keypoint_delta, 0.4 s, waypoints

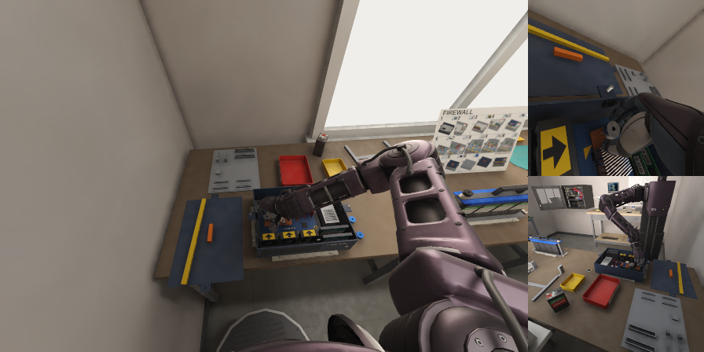R 11 598 336, 2 100 0, -69 1 73, 28, tips 12 19 105, 20 59 105, 6 60 106, -8 34 53, -19 34 48. Base. Head -12 48. Camera 659, 0 74 67, 100 0 0

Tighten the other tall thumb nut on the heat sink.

R502500500503500505487499500t500500500i500499500m500499500r500499502l500500501 B500500500 E501503
